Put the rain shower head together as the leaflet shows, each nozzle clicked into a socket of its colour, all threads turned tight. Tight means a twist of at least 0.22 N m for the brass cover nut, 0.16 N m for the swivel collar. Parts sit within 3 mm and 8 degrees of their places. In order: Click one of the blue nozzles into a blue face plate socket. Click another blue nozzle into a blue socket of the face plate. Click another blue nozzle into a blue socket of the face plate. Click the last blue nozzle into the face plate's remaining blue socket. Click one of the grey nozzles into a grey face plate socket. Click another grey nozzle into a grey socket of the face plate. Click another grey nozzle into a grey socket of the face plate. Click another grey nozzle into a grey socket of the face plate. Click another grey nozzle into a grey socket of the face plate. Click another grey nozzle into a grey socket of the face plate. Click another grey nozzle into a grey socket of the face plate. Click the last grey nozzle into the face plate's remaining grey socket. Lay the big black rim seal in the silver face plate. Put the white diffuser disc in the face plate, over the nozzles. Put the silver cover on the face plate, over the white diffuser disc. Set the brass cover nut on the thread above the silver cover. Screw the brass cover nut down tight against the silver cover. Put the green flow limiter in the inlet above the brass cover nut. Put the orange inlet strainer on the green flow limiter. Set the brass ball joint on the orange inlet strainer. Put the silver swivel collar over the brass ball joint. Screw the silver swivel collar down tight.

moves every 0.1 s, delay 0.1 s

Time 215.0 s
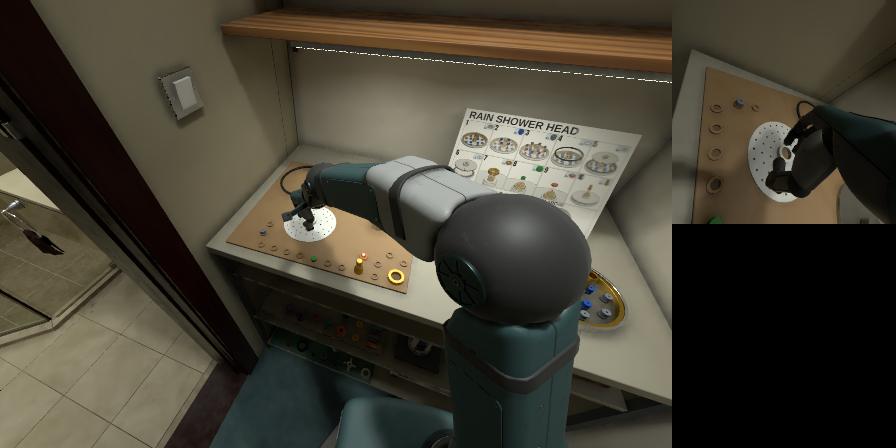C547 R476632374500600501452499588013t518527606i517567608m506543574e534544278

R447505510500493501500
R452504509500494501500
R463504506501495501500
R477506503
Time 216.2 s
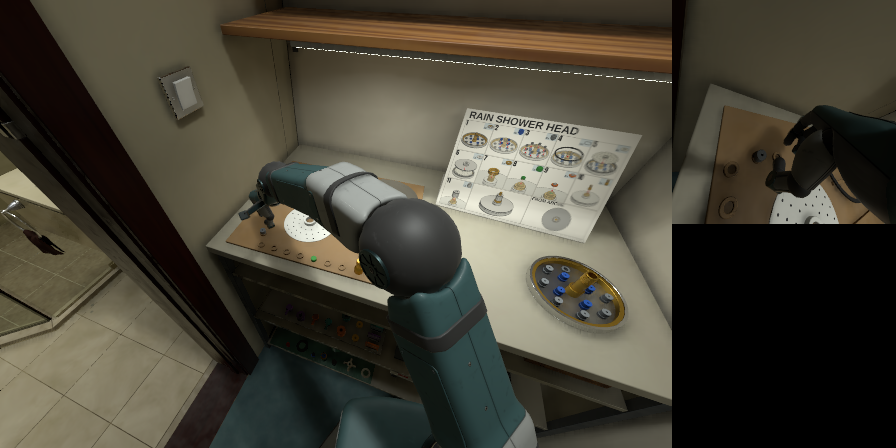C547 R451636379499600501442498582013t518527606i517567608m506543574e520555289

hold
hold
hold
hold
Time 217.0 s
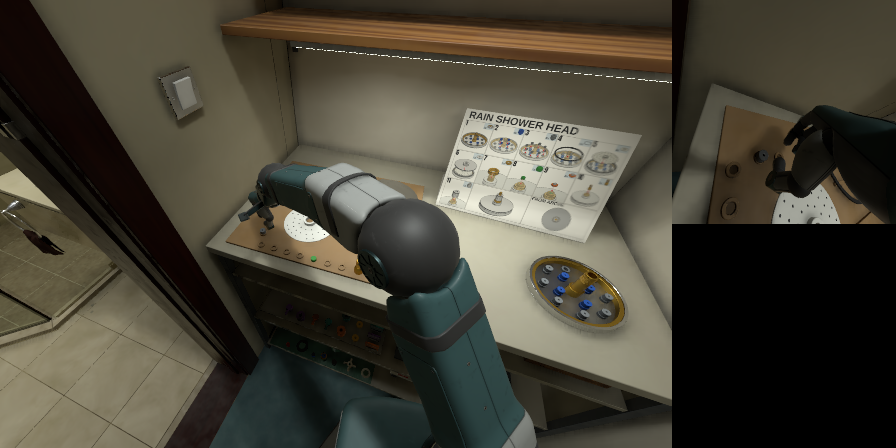C547 R450637378499600501441498581013t518527606i517567608m506543574e520555289

R494520495
R496518497500499500500
R498513499
R500507500
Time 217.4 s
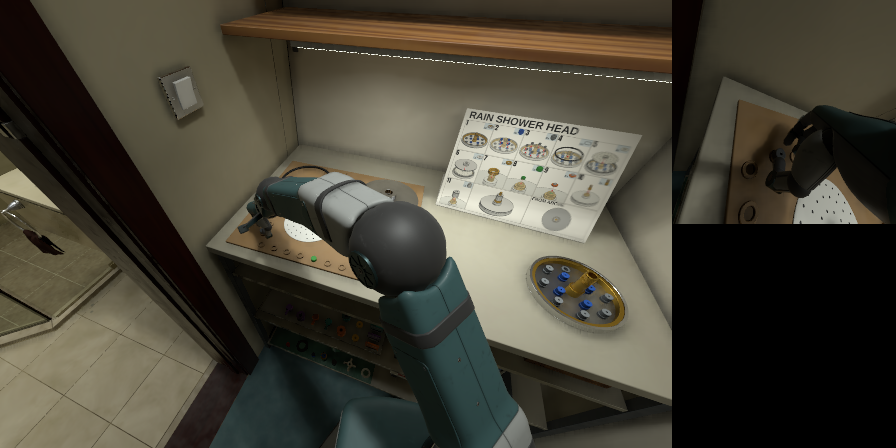C547 R448645377499600501440498580013t518527606i517567608m506543574e517557290

hold
hold
Rt500505500i501495500
hold
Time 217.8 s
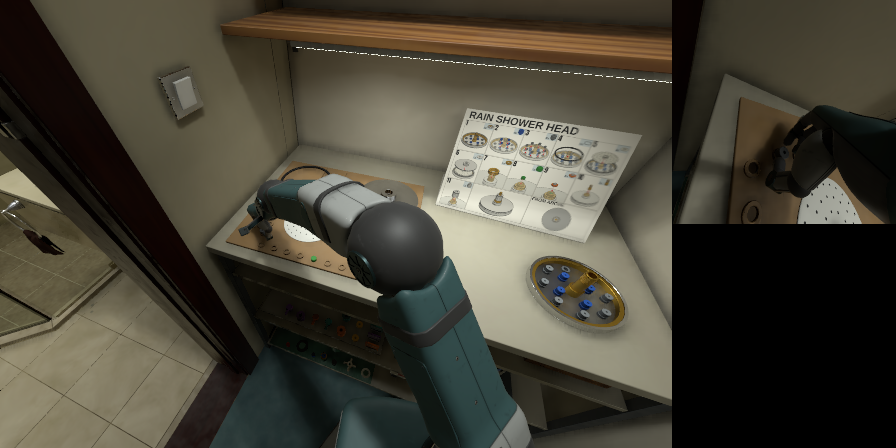C547 R448646377499600502440498580013t518527606i517567608m506543574e517558291

Ri501495500
Ri500495500
Ri500495500
Ri500497499
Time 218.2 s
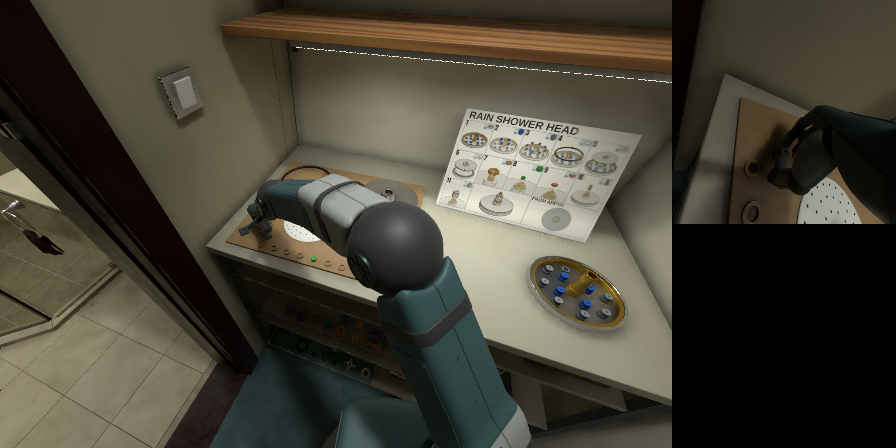C547 R448646377499600502440498580005t518532606i518561608m506543574e517558291

Rt500499499m500500499
Rt500501498i500498498m500500497
hold
Rt500504499i500497499m500500497
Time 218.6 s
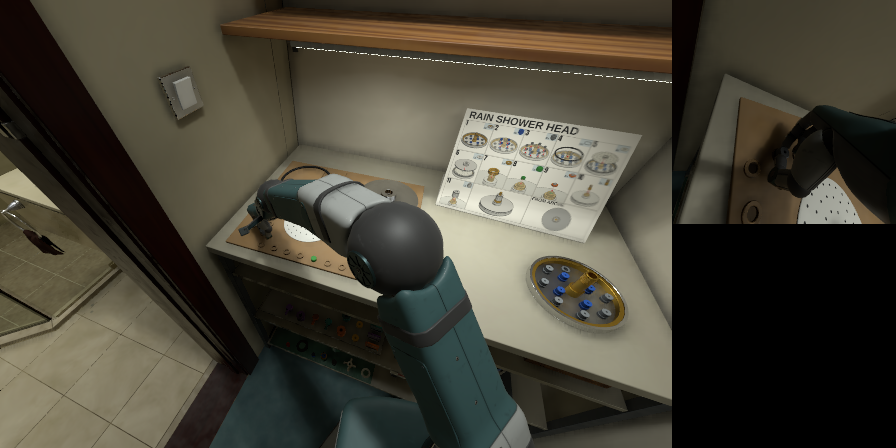C547 R448646377499600502440498580005t518532605i518559607m506543572e517558291

Rm500500497
Rm500500497
Ri501496498m500500497
R500499500m500500497
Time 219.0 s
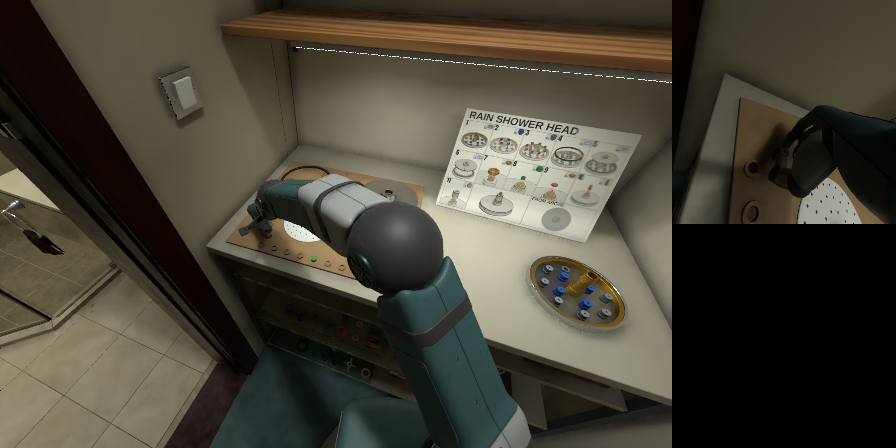C547 R448646377499600502440498580004t518533606i518560608m506544569e517558291

R500494500m500500497
R501489499
R507489498500501500500t500502499m500501498
R515492498500502500500
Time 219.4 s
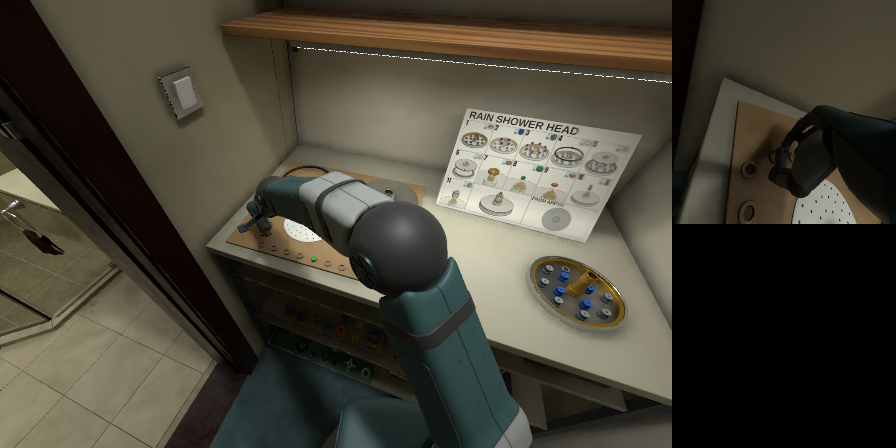C547 R449642377499600502440498580004t518533606i518560608m506544565e518556289

R529495496500504500500
R542498494500505500500
R549498493500506500500
R552499492499507500500
